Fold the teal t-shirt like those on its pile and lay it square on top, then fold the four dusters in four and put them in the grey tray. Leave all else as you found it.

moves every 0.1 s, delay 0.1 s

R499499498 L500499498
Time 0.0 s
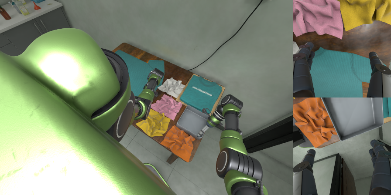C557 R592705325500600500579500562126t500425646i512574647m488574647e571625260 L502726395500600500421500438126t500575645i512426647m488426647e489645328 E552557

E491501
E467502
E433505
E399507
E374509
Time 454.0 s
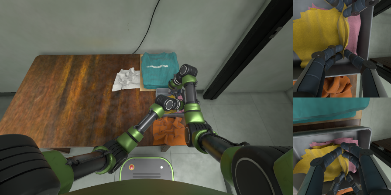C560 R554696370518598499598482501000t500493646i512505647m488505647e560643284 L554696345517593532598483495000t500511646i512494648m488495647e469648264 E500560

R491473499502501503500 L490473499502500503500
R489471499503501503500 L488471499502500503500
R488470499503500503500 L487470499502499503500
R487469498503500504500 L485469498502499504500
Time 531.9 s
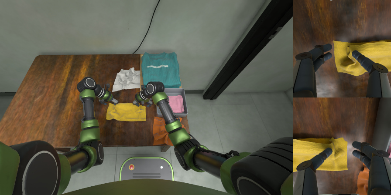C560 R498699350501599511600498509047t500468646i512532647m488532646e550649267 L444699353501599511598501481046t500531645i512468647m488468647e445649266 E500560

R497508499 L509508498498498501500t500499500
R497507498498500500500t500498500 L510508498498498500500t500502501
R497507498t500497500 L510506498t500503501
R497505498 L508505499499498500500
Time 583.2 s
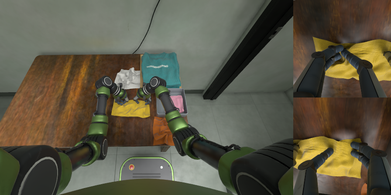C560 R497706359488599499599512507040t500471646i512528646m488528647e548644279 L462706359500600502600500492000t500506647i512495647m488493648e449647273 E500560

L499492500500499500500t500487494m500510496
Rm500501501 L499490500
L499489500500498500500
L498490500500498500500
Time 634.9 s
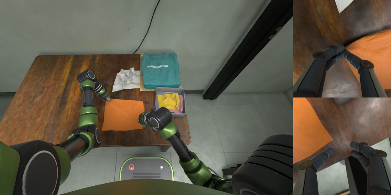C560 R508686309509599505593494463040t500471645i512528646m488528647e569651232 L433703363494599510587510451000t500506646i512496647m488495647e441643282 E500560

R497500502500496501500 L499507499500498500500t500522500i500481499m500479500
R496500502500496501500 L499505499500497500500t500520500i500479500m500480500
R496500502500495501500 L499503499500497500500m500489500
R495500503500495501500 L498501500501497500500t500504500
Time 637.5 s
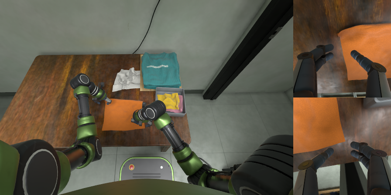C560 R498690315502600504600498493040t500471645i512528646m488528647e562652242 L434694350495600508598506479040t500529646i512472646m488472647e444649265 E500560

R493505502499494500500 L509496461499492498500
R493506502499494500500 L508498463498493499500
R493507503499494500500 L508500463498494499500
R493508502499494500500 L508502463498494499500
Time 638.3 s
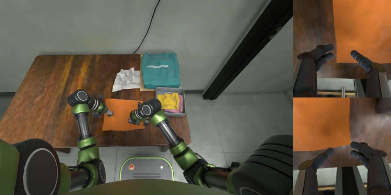C560 R494694317502600502600498505040t500471645i512528646m488528647e559652247 L439694328497600505600503494040t500529646i512472646m488472647e449652245 E500560

R496508501499497501500 L508509467497496499500
R497507501499497500500 L506508473498497499500
R498505501499498500500 L505507478498498499500
R499503500 L503504486
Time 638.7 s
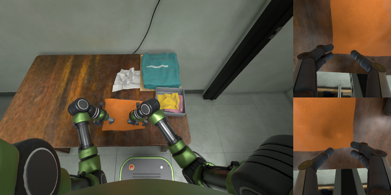C560 R492697317502600500600498509040t500471645i512528646m488528647e558652248 L441697317498600502600502499040t500529646i512472646m488472647e453652236 E500560

L502502493499499500500
hold
R500500499
hold
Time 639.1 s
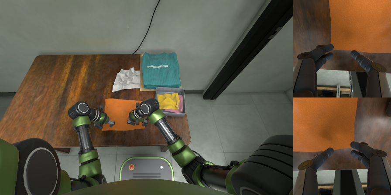C560 R492698318502600500600498510040t500471645i512528646m488528647e557652249 L442698314498600500600502500040t500529646i512472646m488472647e454651233 E500560

hold
R500503499500499500500 L500502500
R500506498 L500506501500499500500
R500511498 L500511502500498500500
R500514497500499500500 L500515502
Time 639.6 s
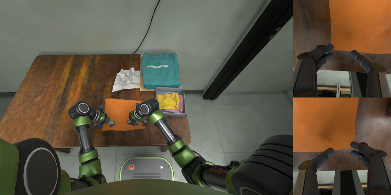C560 R492700317502600500599498510040t500471645i512528646m488528647e557652249 L442699314498600500600502501040t500529646i512472646m488472647e454651233 E500560

R500517498 L500517501
R500517498 L500517500
R500515499 L500516499
R500513499 L500513499
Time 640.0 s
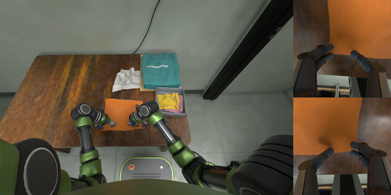C560 R492704317502600500599498511040t500471645i512528646m488528647e557652249 L442704315499600500600502502040t500529646i512472646m488472647e454651233 E500560

hold
hold
R501502499
L500501499
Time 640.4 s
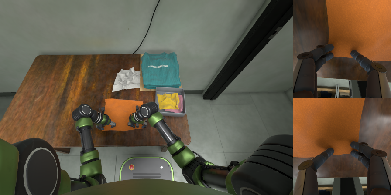C560 R491707317502600500599498511039t500472645i512528646m488528647e557652249 L442707315499600500600501502040t500529645i512472646m488472647e454651233 E500560

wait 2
R500502499t500504500i500495500m500495500 L502501499t500495500i500505500m500506500
R498502499 L503501499
R497502499m500495500 L504501499
R497502499t500504500i500496500m500495500 L504501499t500495500i500505500m500506500
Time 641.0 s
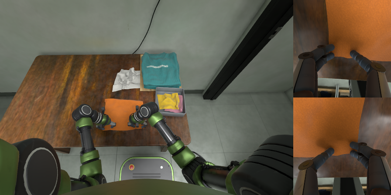C560 R491707317501600500599499511034t500474645i512524646m488524647e557652249 L442707315499600500600501502033t500526645i512476646m488476647e454651233 E500560

R497502499t500504500i500496500m500495500 L505501499t500495500i500505500m500506500
R496501499t500504500i500496500m500495500 L505501499m500506500
R496501498i500496500m500495500 L505501500t500496500i500505500m500506499
R496501498t500504500i500496500m500495500 L505501500t500496500i500505500m500506499
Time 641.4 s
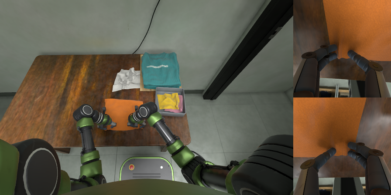C560 R490707317502600500599498511025t500478645i512520646m488519646e557652250 L443707315499600500600501502022t500521645i512481646m488482647e454651233 E500560

R496501498i500496500m500495500 L505501500t500496500m500505500
R496501498t500503501i500496500m500496500 L505501499t500497500i500505500m500504500
R496501499t500503501i500496500m500496500 L504500499t500497501i500505500m500504500
R496501499t500503500i500496500m500496500 L505500499t500497501m500505500
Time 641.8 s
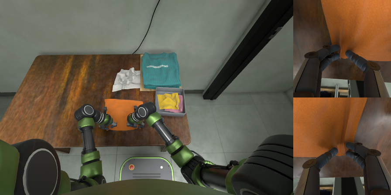C560 R488707317502600500599498511015t500483645i512516646m488514646e556652250 L445707315498600500600502502011t500516645i512486646m488488646e453651232 E500560

R496502499t500504500i500496500m500496500 L505500499t500497501i500504500
R496501499i500496500m500496500 L505501499t500496500i500505500m500505500
Rt500503501i500496501m500496501 Lt500496500m500505500
Rt500503501i500496501m500496501 Lt500496501i500505500m500505500
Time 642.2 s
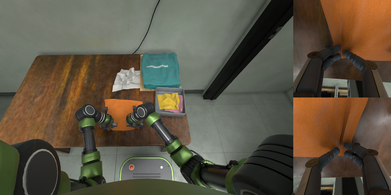C560 R487707317502600500599498511007t500487645i512512646m488511646e556652250 L446707315498600500600502502003t500511645i512490647m488492647e453651232 E500560

Rt500503500i500496500m500495500 Li500505500m500505500
R500502498t500505500i500495500m500494500 L501501499500499500500i500506499m500506499
Rt500505500i500495500m500494500 Lt500500499i500507499m500507499
Rt500503500i500495500m500499500 Li500507499m500503499
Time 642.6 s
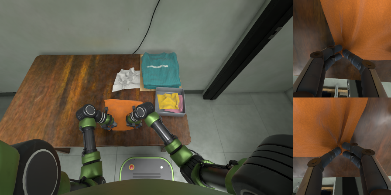C560 R486707317502600500599498511001t500489646i512508647m488507647e555652251 L446707315498600500600502502000t500509646i512492648m488494648e453651232 E500560

Rt500500499i500494500m500499499 Lt500495498i500503498m500504498
Rt500503499i500497499m500496499 Lt500490497i500505497m500506497
Rt500507497i500495497m500492497 Lt500486495i500507496m500510496
Rt500512495i500493496m500490496 Lt500486494i500509496m500511495
Rt500513494i500491495m500489495
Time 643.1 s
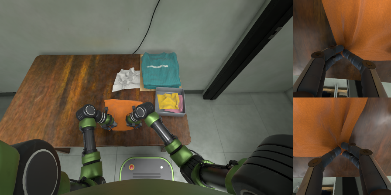C560 R486707317502600500599498511000t500490646i512505647m488506647e556652251 L447706315498600500600502503000t500509646i512495647m488495648e453651232 E500560

Ri500491496
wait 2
R501498500501501500500 L500498500501500500500
R502493500502503501500 L501492501501499499500
R503485501503506502500 L501484503503498499500i500508496
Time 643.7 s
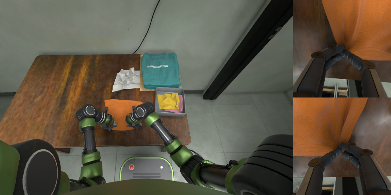C560 R486706317502600500599498511000t500492645i512505646m488505647e556652251 L447706315498600500600502503000t500508645i512495647m488495647e453651232 E500560

R503477502503508502500 L502477503504496498500
R504472502504509503500 L503472504505495498500
R504469502504510503500 L503470503505495497500
R504468502505510503500 L503469504505495498500
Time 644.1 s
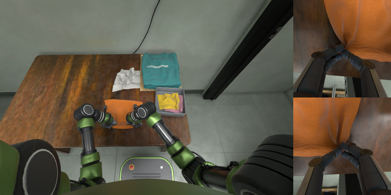C560 R487700317499600504600501502000t500492645i512504646m488504647e558652247 L447699316500600505600499507000t500508645i512495646m488496647e454651230 E500560

R503468503505510503500 L503468504505495497500
R503468502505509502500 L503468504505495498500
R503468502505509502500 L503468504505495497500
R503468502505508502500 L503468503505495498500
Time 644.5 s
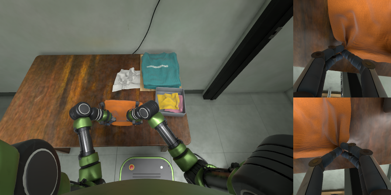C560 R488691319497600508600504493000t500492645i512504646m488504647e559652246 L448691318503600509599496512000t500508645i512495646m488496647e454651229 E500560

R503469502505508502500 L503468503505494498500
R503469502505508502500 L504468503505494498500
R503469501505508502500 L504468503505494498500
R503469501505507502500 L503469502505495498500
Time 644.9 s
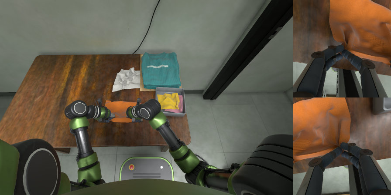C560 R489680320496599515598507483000t500492645i512504646m488504647e560652244 L449680319504599515598493518000t500508645i512496646m488496647e455651229 E500560

R503470501505506502500 L503470502505495498500
R502474500505505502500 L502475502504496498500
R502480500504504501500 L502480501503496499500
R501487499 L502487500
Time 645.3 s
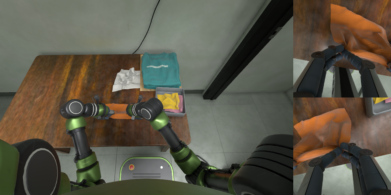C560 R490672321495598520597510478000t500492645i512504646m488504647e560652244 L450672320505598520597490522000t500508645i512496646m488496647e455651229 E500560

hold
L501497500501500500500
hold
hold
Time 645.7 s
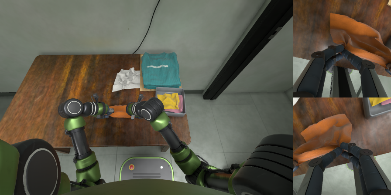C560 R490669321495597522597511476000t500492645i512504646m488504647e560652244 L450668321505597522596490524000t500508645i512496646m488496647e455651229 E500560

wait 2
R501496499e500496500 L500496499e500496499
R501489499e500490500 L500489499e500489499
R501480500e500481500 L500480499e500481499
R500472499e499475501 L500472498e500475501
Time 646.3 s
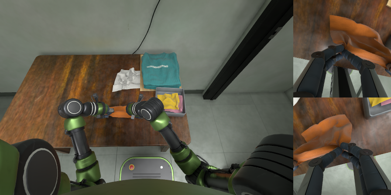C560 R490668321495598522597510476000t500492645i512504646m488504647e560652244 L450668321505597522597489524000t500508645i512496646m488496647e455650229 E500560

R500466499e499472502 L501466498e499472502
R500465499e499471502 L501465499e499472502
R500468499e499471501 L501467499e500471501
R501469499e500471500 L500469499e500471501
